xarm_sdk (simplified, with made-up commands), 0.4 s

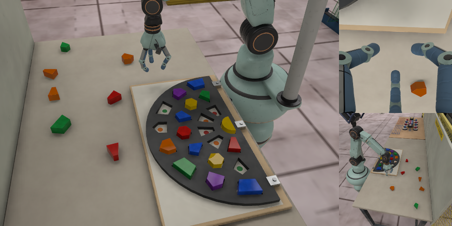R 393 -47 79, -1 1 -100, 88 -47 -2, 58, tips 0 -37 147, 32 19 146, -32 18 147. Base. Camera 583 918 742, -19 -70 -69, -97 24 2
arm.set_servo_cartesian([393.4, -46.5, 79.4, -179.1, -0.2, 61.9])
arm.set_gripper_position(347)
arm.move_thumb(0.0, -37.4, 146.8)
arm.move_index(32.1, 18.6, 146.3)
arm.move_middle(-31.7, 18.2, 146.7)
base.move(0.0, 0.0, 0.0)

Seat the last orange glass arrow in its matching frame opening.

arm.set_servo_cartesian([446.0, -147.9, 68.8, -179.9, 0.1, 54.0])
arm.set_gripper_position(348)
arm.move_thumb(0.0, -37.2, 146.8)
arm.move_index(33.0, 18.1, 146.3)
arm.move_middle(-31.9, 18.5, 146.8)
base.move(0.0, 0.1, 0.0)
